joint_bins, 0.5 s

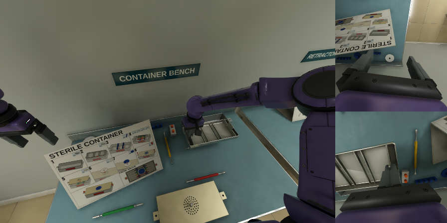R joints 127 23 33 102 -39 -59 55, 500 -163 972, -1 1 -100, -14 99 1, 4. L joints 157 -15 -43 113 50 -74 -32, 401 429 1147, 0 0 -100, 0 100 0, 94. Torso joints 819. Base. Camera 131 -7 1536, 69 -6 -72, -9 -100 0

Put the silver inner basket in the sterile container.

90 121 139 55 145 104 92 1 128 128 128 128 128 129 128 255 129 128 128 128
